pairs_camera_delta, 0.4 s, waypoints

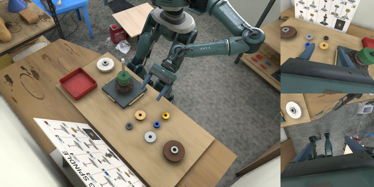R -213 -476 1038, -3 56 83, -75 -56 35, 110. L 44 -4 900, -57 82 3, -77 -54 35, 78. Base. Camera 857, 3 -56 -83

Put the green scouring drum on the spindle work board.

R: position x=+0 y=+0 z=+0 | L: position x=-60 y=-92 z=+22 rotation rx=+0.2 ry=+3.0 rz=+5.1 | base forward=+0 left=+0 turn_left=+0.0
